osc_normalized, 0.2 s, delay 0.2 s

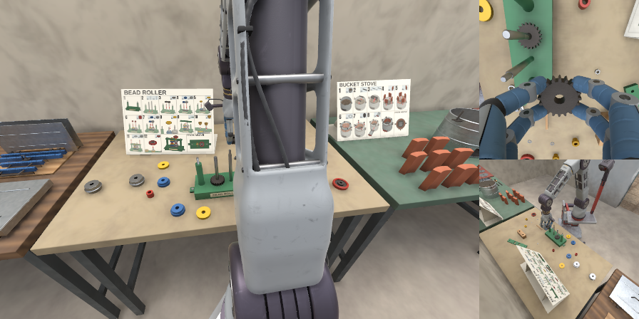R 638 -361 181, 0 0 -100, 71 -70 1, 28, tips 20 -21 146, 18 23 146, -18 23 146, -18 -22 146. Head -56 37. Camera 283 118 530, 45 -66 -60, -82 -57 0

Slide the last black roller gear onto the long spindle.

[-0.078, 0.074, 0.003, 0.002, 0.001, -0.014, 0.80, 0.000, 0.000, 0.000, 0.000, 0.000, 0.000, 0.000, 0.000, 0.000, 0.000, 0.000, 0.000, 0.000, 0.000]
